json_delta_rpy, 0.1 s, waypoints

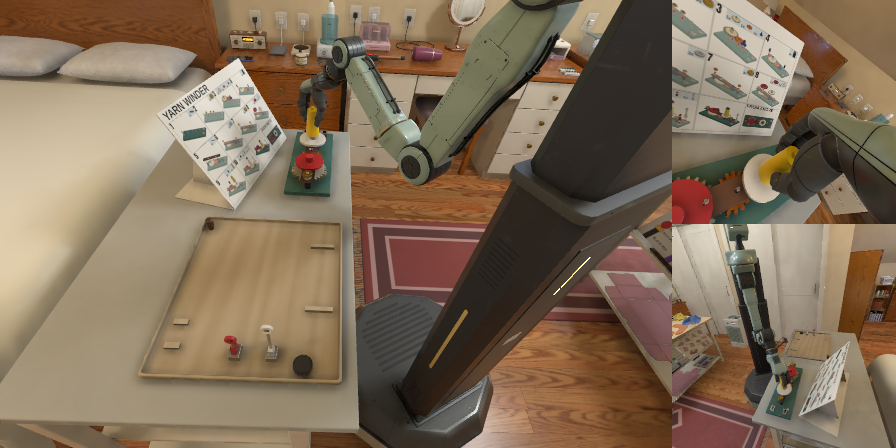R 612 134 140, 1 1 -100, 98 21 1, 28, tips 20 34 148, 31 81 150, 8 81 149, -14 52 68. Base. Camera -282 526 630, 62 -35 -70, -45 -89 5

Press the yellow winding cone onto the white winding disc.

{"arm": {"position": {"x": -0.1, "y": -0.3, "z": -0.4}, "rotation": {"roll": -0.3, "pitch": 0.2, "yaw": 0.1}, "grip": 0.12, "thumb": {"thumb_x": 2.8, "thumb_y": 26.4, "thumb_z": -8.6}, "index": {"index_x": -2.1, "index_y": -13.2, "index_z": -3.7}, "middle": {"middle_x": -0.5, "middle_y": -11.8, "middle_z": -4.3}, "ring": {"ring_x": 0.5, "ring_y": -0.9, "ring_z": 0.3}}, "base": {"forward": 0.0, "left": -0.1, "turn_left": 0.0}}
